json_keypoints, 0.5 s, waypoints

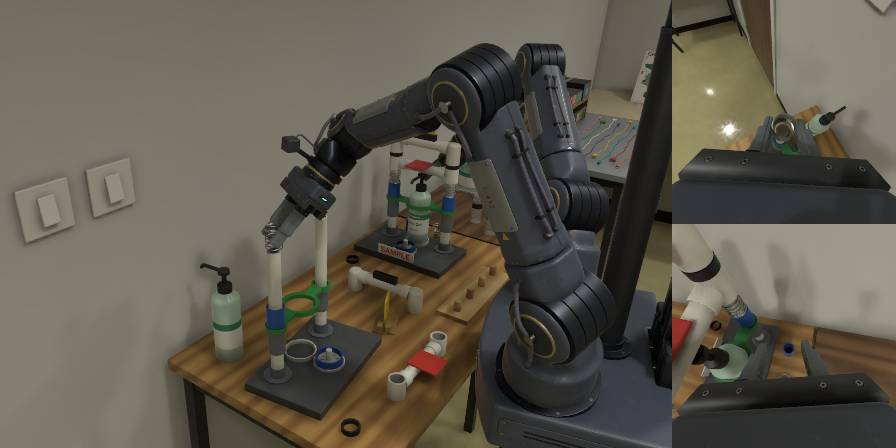R 439 -636 195, 66 3 -75, 4 -100 0, 48. L 542 140 327, 47 48 -74, 71 -70 0, 32. Base. Camera 106 974 791, 32 -84 -43, -93 -36 1
{"right": {"points": [360.2, -639.0, 285.0, 438.2, -601.7, 195.1, 440.7, -670.0, 194.9]}, "left": {"points": [486.0, 82.7, 416.5, 560.7, 121.6, 327.1, 523.7, 158.0, 327.2]}, "base": [0.0, 0.0, 0.000]}

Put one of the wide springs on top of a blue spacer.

{"right": {"points": [360.9, -644.9, 154.8, 440.6, -609.8, 65.7, 441.2, -677.1, 65.1]}, "left": {"points": [486.1, 82.7, 416.5, 556.6, 125.7, 327.1, 528.0, 153.9, 327.2]}, "base": [0.0, 0.1, 0.000]}
